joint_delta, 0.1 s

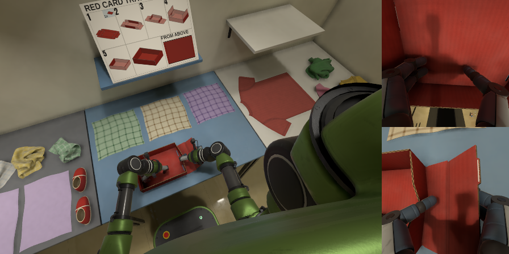R joints 12 -17 91 60 -69 43, 438 -170 17, 55 14 -82, 7 -99 -12, 30, tips 0 -23 129, 12 24 131, -12 23 131. L joints -21 -5 89 39 -73 100, 395 29 18, 1 1 -100, -4 -100 -1, 69, tips 0 43 144, 12 -43 145, -12 -41 145. Torso joints 750. Base. Camera 90 -29 940, 46 -21 -86, -41 -91 0

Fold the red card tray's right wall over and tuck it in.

R465491515474554544496t500500501i500493497m500498500 L499500486502508493502t500503501i500501500m500503501 T499 B500500500
